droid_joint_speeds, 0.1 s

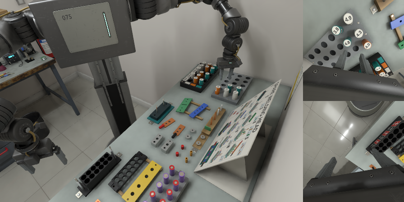R joints 82 39 -101 107 -76 -11 158, 472 -266 142, 0 0 -100, 0 100 0, 110. L joints 86 107 -121 103 -56 -6 -111, 176 656 111, 0 -1 -100, -26 -97 1, 38. Torso joints 852. Base. Camera 927 92 713, -76 12 -64, 25 96 -12

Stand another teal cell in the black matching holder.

[0.00, 0.02, 0.00, 0.02, 0.01, -0.01, 0.00, 0.00, -0.09, -0.39, -0.41, -0.39, 0.52, 0.18, 0.05, 0.65, 0.000, 0.000, 0.000, 0.00]
